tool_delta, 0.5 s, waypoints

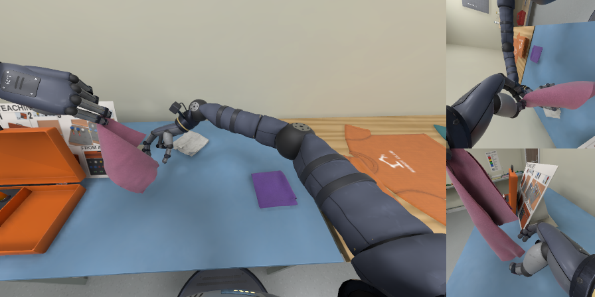R -236 395 345, -29 69 -66, -92 0 40, 60, tips 15 10 124, 23 85 125, 7 84 125, -10 40 66, -21 39 59. L -288 197 292, 12 79 60, -98 0 19, 0, tips 15 -43 122, 23 -58 125, 6 -56 124, -10 -43 56, -22 -42 51. Base. Head -3 46. Camera 531, 0 72 70, 100 0 0

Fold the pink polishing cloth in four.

R500499526500500499485t500508500i500492500m500492500r500500500l500500499 L500500500500500500501t501494498i499505498m501504498r500500500l500500500 B500500500
